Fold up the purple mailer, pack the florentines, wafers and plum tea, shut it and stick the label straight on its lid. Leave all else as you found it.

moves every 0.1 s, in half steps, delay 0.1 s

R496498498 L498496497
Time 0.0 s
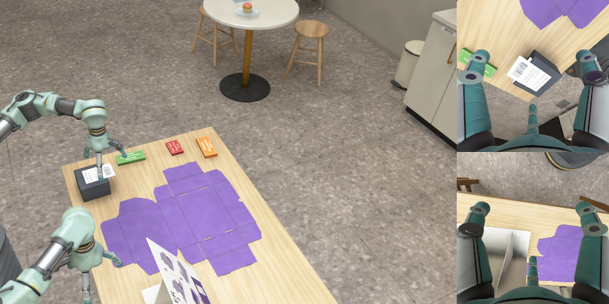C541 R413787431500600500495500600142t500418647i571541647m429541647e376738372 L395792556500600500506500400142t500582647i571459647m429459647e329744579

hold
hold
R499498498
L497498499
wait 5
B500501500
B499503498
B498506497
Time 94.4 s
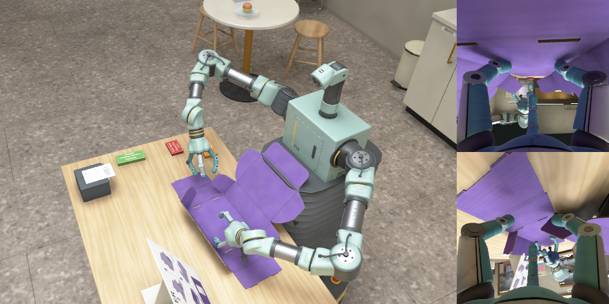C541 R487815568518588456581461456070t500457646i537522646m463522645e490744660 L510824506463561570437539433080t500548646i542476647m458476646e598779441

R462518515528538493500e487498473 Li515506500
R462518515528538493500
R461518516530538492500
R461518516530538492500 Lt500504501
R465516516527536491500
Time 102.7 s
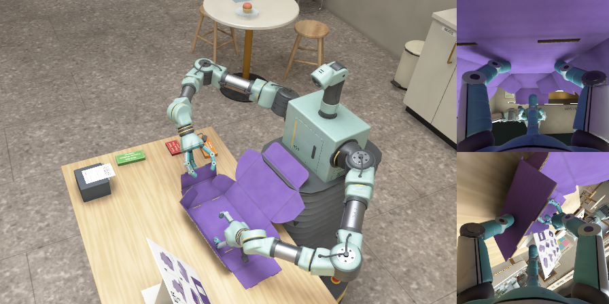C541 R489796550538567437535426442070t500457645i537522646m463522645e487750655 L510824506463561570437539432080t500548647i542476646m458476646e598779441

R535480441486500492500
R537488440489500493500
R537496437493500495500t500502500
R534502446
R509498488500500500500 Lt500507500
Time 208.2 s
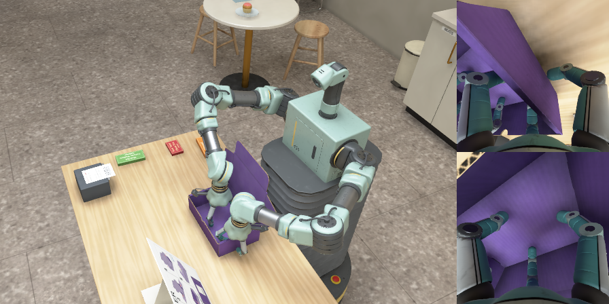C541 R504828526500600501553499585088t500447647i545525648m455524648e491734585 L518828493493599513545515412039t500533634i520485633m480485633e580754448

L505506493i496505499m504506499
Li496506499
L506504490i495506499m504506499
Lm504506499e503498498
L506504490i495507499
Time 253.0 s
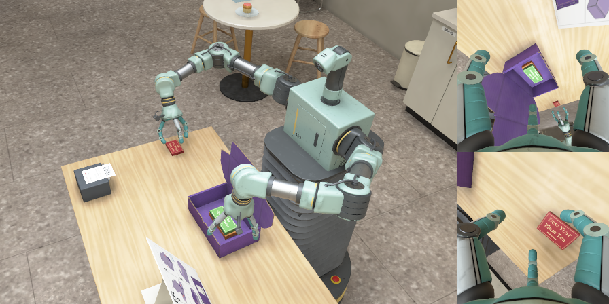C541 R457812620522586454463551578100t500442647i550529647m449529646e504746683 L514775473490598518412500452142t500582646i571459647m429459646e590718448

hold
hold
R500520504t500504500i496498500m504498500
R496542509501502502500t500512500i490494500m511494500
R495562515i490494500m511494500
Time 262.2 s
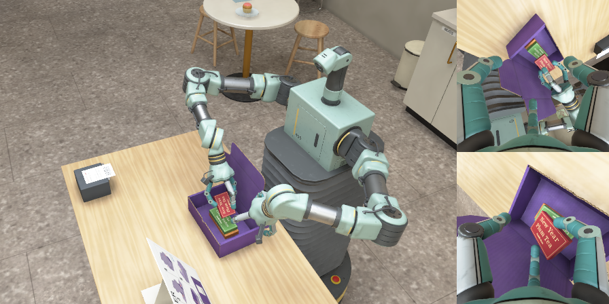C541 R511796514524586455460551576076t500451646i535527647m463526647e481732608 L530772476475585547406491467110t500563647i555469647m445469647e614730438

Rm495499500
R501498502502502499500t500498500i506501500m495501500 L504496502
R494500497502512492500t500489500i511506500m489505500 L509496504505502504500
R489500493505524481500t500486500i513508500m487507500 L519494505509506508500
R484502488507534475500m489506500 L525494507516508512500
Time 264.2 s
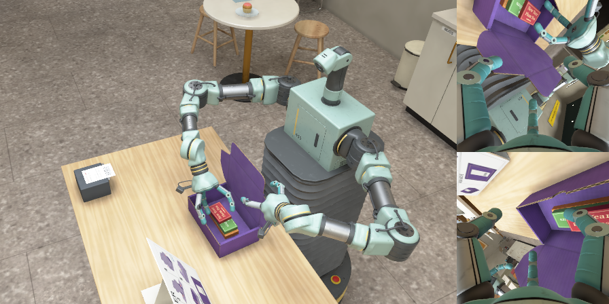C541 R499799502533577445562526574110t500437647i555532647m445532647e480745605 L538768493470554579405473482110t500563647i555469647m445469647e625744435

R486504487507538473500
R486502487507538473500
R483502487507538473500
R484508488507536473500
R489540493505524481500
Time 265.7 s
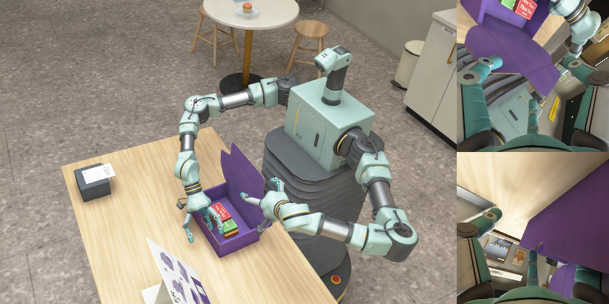C541 R494820499533573440588500547107t500437647i549532646m445532647e482761602 L538768494470553580405473483110t500563647i555469647m445469647e624744435

Ri510500500
Ri511500500
Ri513500500 L498498508
Ri514500500 L484498537502498499500e473494502
Ri515500500 L468500569501494497500e455490503
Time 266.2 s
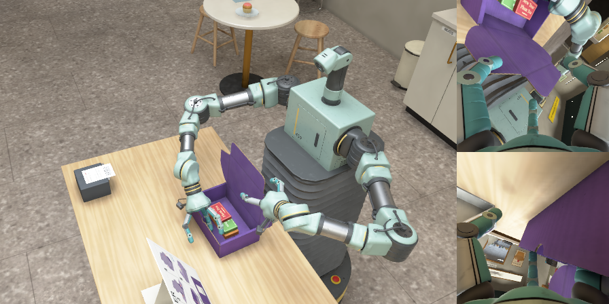C541 R494820498533573440588499547107t500437647i549532646m445532647e482761602 L537768495470553580405473482110t500563647i555469647m445469647e623744435

Ri516500500 L457502589501490495500e439488505
Ri517500499 L455502586501488490500
L465502555505486485500
Ri519500499 L477502520509484479500
Ri520500498 L487506494512482472500
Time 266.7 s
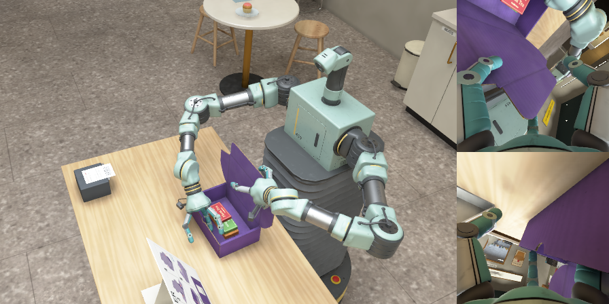C541 R494820498533573440588499547108t500437647i550532647m445532647e482761602 L528769510468553578405482473110t500563647i555469647m445469647e613741436

Ri521500498 L487506485513482470500
Ri521500497 L483508482514484469500
Ri522501497 L478508482513484467500
L478512482514484464500i500498500
Ri523501496 L479516484515484461500
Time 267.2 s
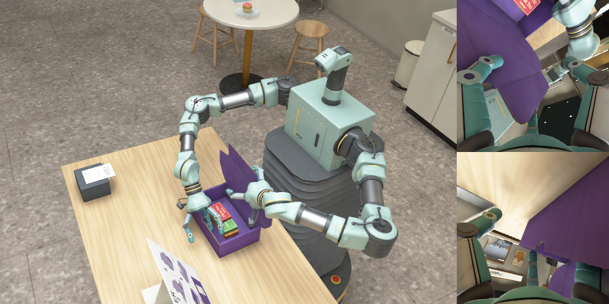C541 R494820498533573440588499547108t500437647i551531647m445532647e482761602 L525771506470552580407504462110t500563647i555472647m444466646e609742437

Ri524501496 L482520485515486459500i500495499m501504500
L486524487515486459500i501493499m502506501
Ri525502495 L488528491515488459500i503492499m503508501
L492534493515490459500i504490499m504509501
Ri526502495 L493540495515492461500i505489498m505510501
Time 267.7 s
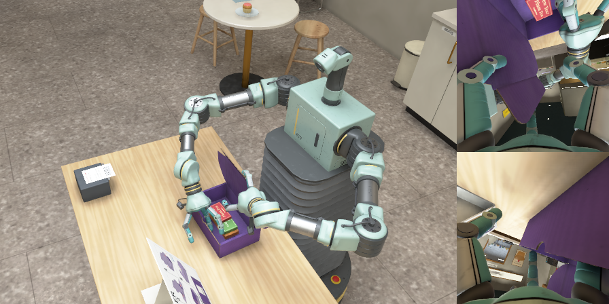C541 R494820498533573440588499547109t500437647i552531647m445532647e482761602 L522775503478551583416534457110t500563647i552475647m442462646e603743438

R502514503497500502500 L493546495513494467500i506487498m506512501
Ri526502494 L491554496509500476500i507488498m506513501
Ri527502494 L489560497506506487500i508489498m506513501e463526512
L490566499503510501500i509491498m507512501
Ri527502494 L492560502500508512500i509493498m508510502
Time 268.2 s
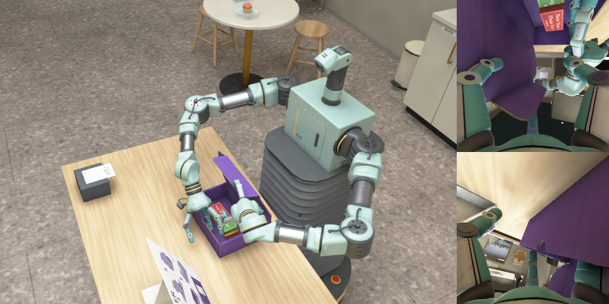C541 R494819498533573440588499547109t500437647i553531647m445532647e482761602 L519786502488547588423552462113t500563647i553465646m441469646e595748440

L499514505496504514500m510508502
Ri527503494 L506462506494500513500i505497499m510508502
L508434507491500517500i502499499
Ri528503494 L510438510490502522500i501501500m507504501
Ri528503493 L510450510491506528500i499502500
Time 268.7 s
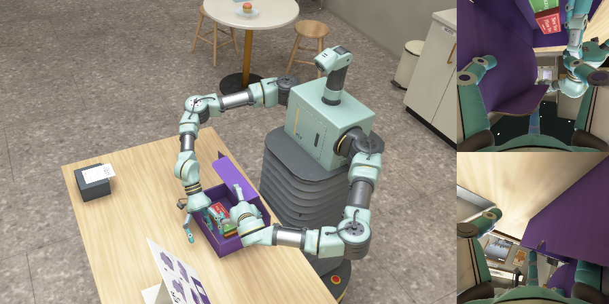C541 R494819498533573440588499547109t500437647i553531647m445532647e482761602 L520783502485548586418542462112t500563647i560463645m446475647e598746440

R500516504 L512456505491506528500i498503501m504501500
Ri528503493 L521462476493504520500i496504501m502499500
Ri529503493 L530470444i496504501m501497500
L542480416m499494500
Ri529504493 L553492407499502503500m497494499
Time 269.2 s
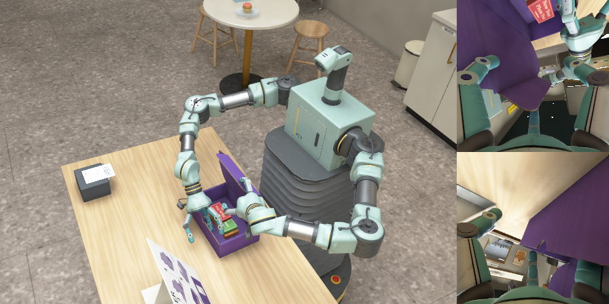C541 R494819498533573440588499547110t500437647i554531647m445532647e482761602 L524775497480550584411527463107t500563647i556467646m449474648e607743437

L568512417494504513500m496495499
L585528435486508524500
L599544455481510532500
Ri529504492 L609550469481512534500
L610558483481512534500
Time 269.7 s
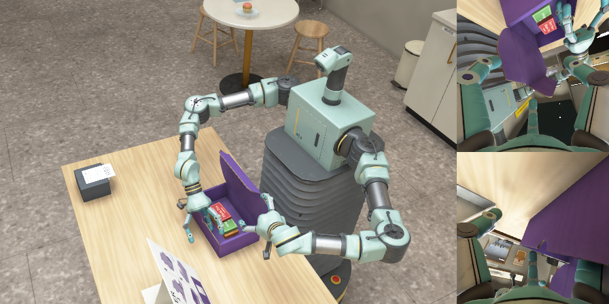C541 R494819497533573440588499547110t500437647i555531647m445532647e482761602 L541780482476553581407512465110t500563647i555468646m446469647e628746435

L610562494481512534500
L604568512481510534500
Ri529504492 L597570527479510535500
L577572546479510535500
L557572562479512535500
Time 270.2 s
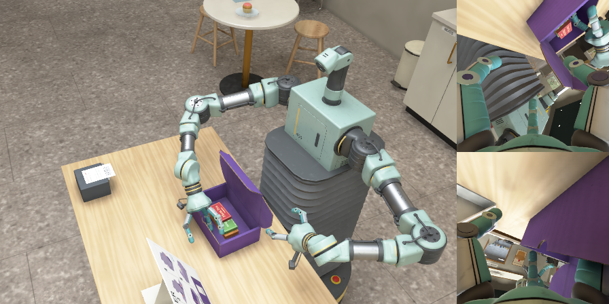C541 R494819497533573440588499547110t500437647i555532647m445532647e482761602 L563795482467558575406482473110t500563647i555468646m446469647e654750440

L521568580479512535500
L494560589481510534500
L483536570488506523500
hold
hold
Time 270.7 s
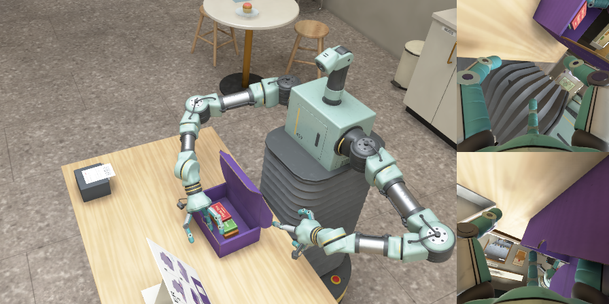C541 R494819497533573440588499547110t500437647i555532647m445532647e482761602 L566807498459559570411458483110t500563647i555468646m445469647e656753441

L499498503
hold
L496498500
L479496491e477498492
L460496479e461498488
Ri529505492 L454498476
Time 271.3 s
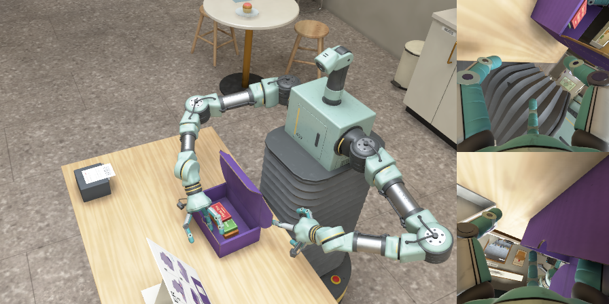C541 R494819497533573440588499547110t500437647i555531647m445532647e482761602 L564807497459559570411457483110t500563647i555468646m445469647e653753440

L458500480
L467502487498500501500
L468500493
L467500498t500503500
L463500503
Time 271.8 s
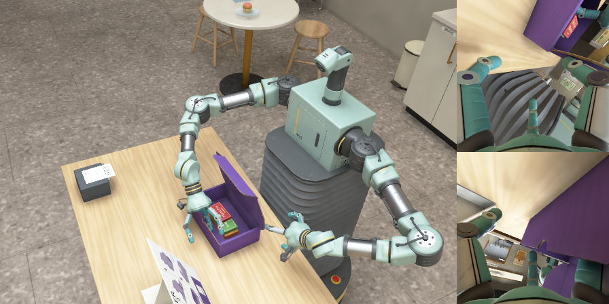C541 R494819497533573440588499547110t500437647i555531646m445532647e482761602 L556808493459559570411457484108t500560647i555468646m445469647e646753438

Ri529505492 L462498510t500505500
L463496519t500507499
L468492528
L472492535t500508499
L477490541
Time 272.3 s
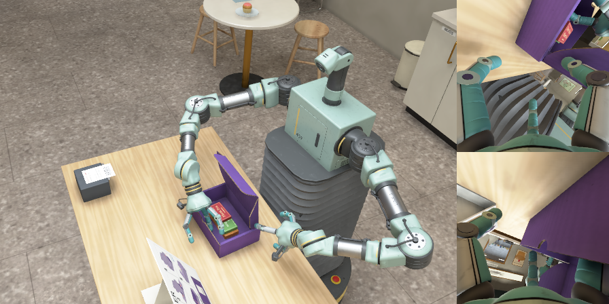C541 R494819497533573440588499547110t500437647i555532646m445532647e482761602 L549808495458559569411457483109t500561646i555468646m445469647e638754436

L484492540t500508500
L498494513
L513500483
L538502462t500501500
L554502462t500499500
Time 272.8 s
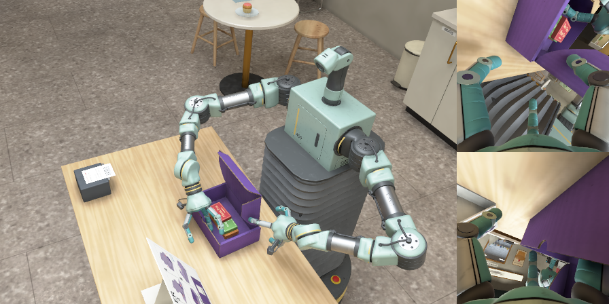C541 R494819497533573440589499547110t500437647i555532646m445532647e482761602 L549807496458559569411457483114t500569646i555468646m445469647e639754437

L546500476t500497500
L525498490t500496500
Lt500496500
Ri529506492
hold
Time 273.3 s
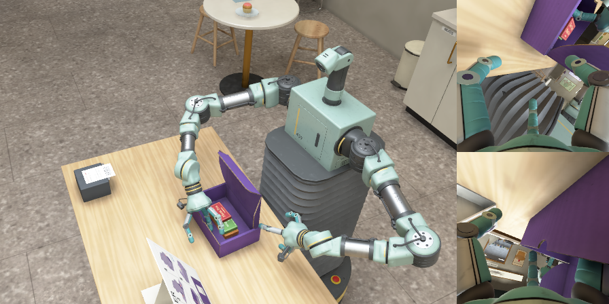C541 R494819497533573440588499547110t500437647i555532646m445532647e482761602 L555807493458559569411457484111t500564646i555468646m445469647e646754438

hold
L501498502
R501508506 L493482492501500497500
R500492507 L478452478501496495500
R500464507 L461424465500494493500
R498432508e493456508 L451410459501492490500
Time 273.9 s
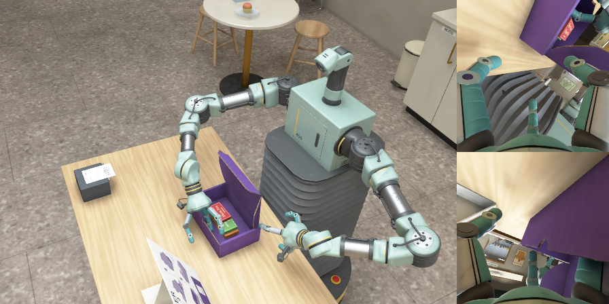C541 R494818497533573440588499547114t500437647i561532646m445532647e482759602 L553803490459559569411458482111t500564646i555468646m445469647e644752437

R501406506i517503494e493440508 L446410459500492488500
R502390503i488498504e494432506 L441414462502492487500e464480493
R499402526497498502500i476495507 L433422467502490487500
R489428569495494503500i476496506 L421432474501490486500
R476456611491492505500i485497503 L406446485502488483500e395458498
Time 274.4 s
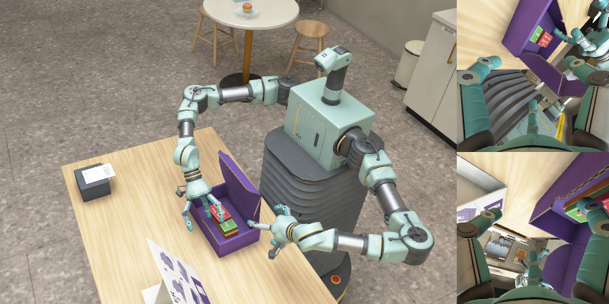C541 R494799500532572439588501547118t500436647i566533645m445532647e480747608 L541786481460562568409467476111t500564646i555468646m445469647e633747436

R467474635491492508500i493499501 L398462499501488481500e388458502
R464482638491490508500 L396482516501486481500e385466509
R463490637491490508500 L399500528502486483500e388484514
R463500632491488508500 L403516540502486483500e389490520
R460510631489488509500 L408526549501486486500
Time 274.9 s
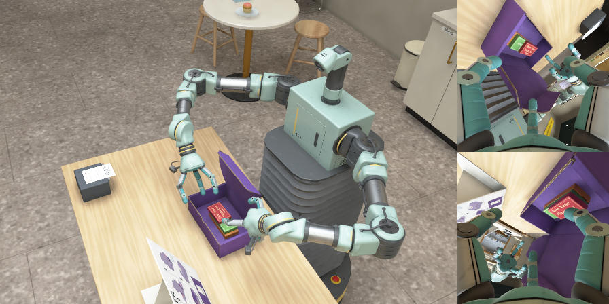C541 R486795527532570436585509552111t500437647i556532647m445532647e481747637 L519781482463566565408480467111t500564646i555468646m445469647e609741437

R462522630489488509500 L414534559501488486500
R465530631487488510500 L420538565502488487500
R477540629486486512500 L427540570502490487500
R494548626485484513500 L432542574500490488500
R525552615484484516500 L437542578500490488500
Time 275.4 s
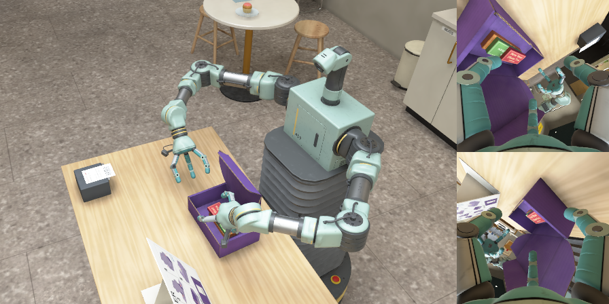C541 R478801555533566432578521558111t500437647i556532647m445532647e489754661 L500789495465569563409491459111t500564646i555468646m445469647e588742444

R558548600483484514500 L440542581501490490500
R593536578485484513500e557506583 L443542581501492490500
R617524555486486512500 L447542584501492490500
R632510532488488511500 L457554569500494493500
R638498520492490509500 L476574542
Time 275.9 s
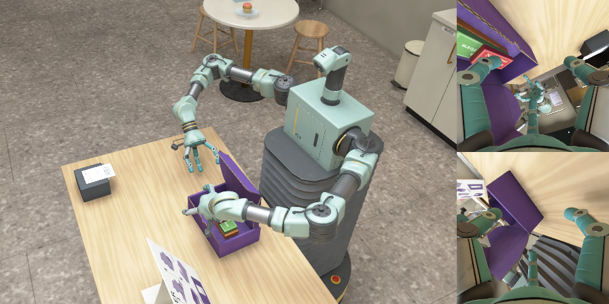C541 R493810574534561429569536563111t500437647i556532647m445532647e502756680 L487799513467572561411499454111t500564646i555468646m445469647e571746454

R641490509492490507500 L495592515
R640482502494492506500 L503592501500498500500
R617484499493494504500 L503574498
R571486498 L503554501
L503536501
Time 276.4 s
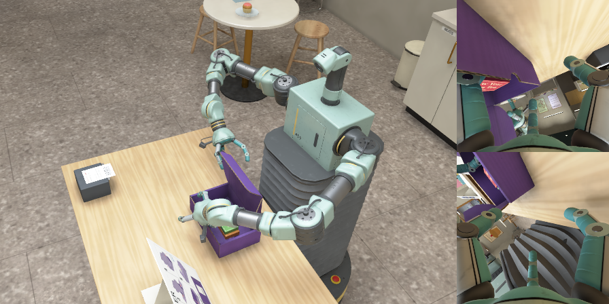C541 R521808576535559427563543565111t500437647i556532647m445532647e508755687 L484817516467572561412500453111t500564646i555468646m445469647e568757456

L503524501
R492498493 L502516499
R471498482
R456500477 Li504501501
R456502477 Li506501501
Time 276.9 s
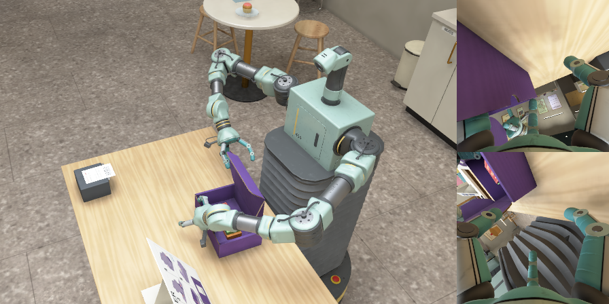C541 R519807574535558427563543565111t500437647i556532647m445532647e506756684 L485820516468573560412500452108t500564646i550468646m445469647e567758457

R466502481 L501506502i507501501
R473504481 Li508501501
R478502478 Li509501500
R482502473 Li510501500
R486498469 Li511501500
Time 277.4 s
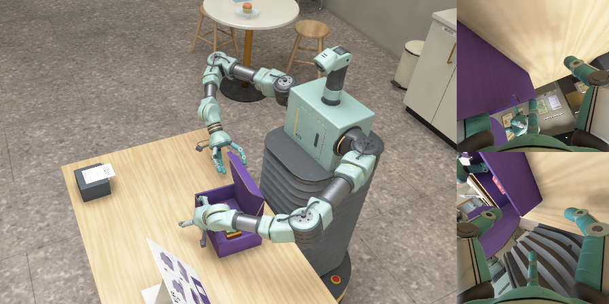C541 R513809570536558427563543565111t500437647i556532647m445532647e502757680 L484820516468573560412501452108t500564646i551468647m445469647e567758457

R492496466 Li511502500
R499494462e472502463 Li512502500
R508494461e472498463 Li513502499
R516492460 Li513502499
R524492465 Li514502499
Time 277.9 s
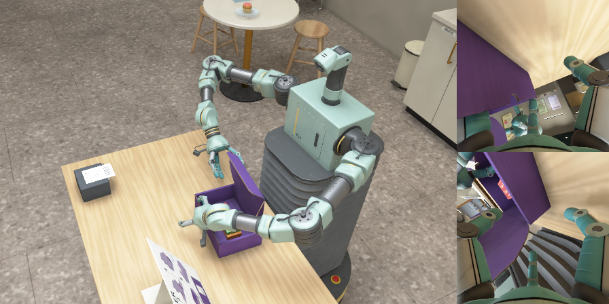C541 R512808562536558427563543565111t500437647i556532647m445532647e496758673 L484820516468573560412501452109t500564646i552468647m445469647e567758457

R517494481
R497500511 Li515502499
R487502542
R492500567 Li516502498
R502498563
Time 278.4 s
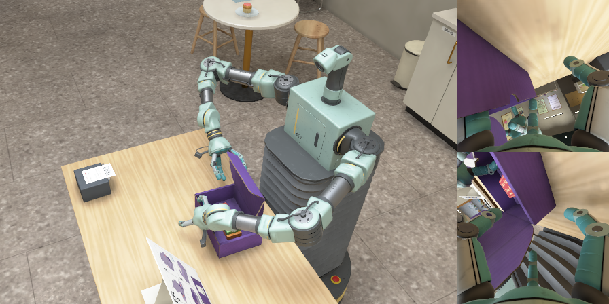C541 R513808563535558427563543565111t500437647i556532647m445532647e498757676 L484820516468573561412501452109t500564646i552468647m445469647e567758457

R505498541 Li517502498
R504498514 Li517501498
hold
hold
Li517501497
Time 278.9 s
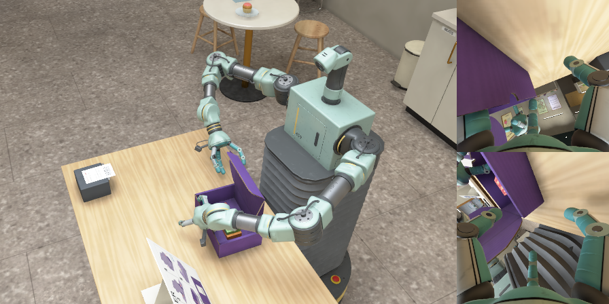C541 R513808570535558427563543565111t500437647i556532647m445532647e502756680 L484820516468573561412501452109t500563646i553469647m445469647e567758457

Li518501497
hold
R502498496 Li518501497
Li519501497
hold
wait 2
